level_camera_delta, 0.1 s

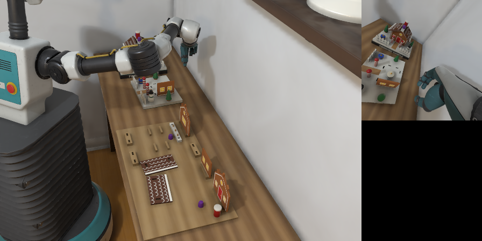R 43 743 1424, 1 100 1, -1 -1 100, 24, tips 15 27 124, 24 66 126, 7 66 126, -10 40 66, -22 39 59. Base. Camera 955, 2 60 80, 100 -3 0

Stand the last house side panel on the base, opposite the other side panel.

R528498493499515500499i500500500m500500500r500500500l500500500 B500500500
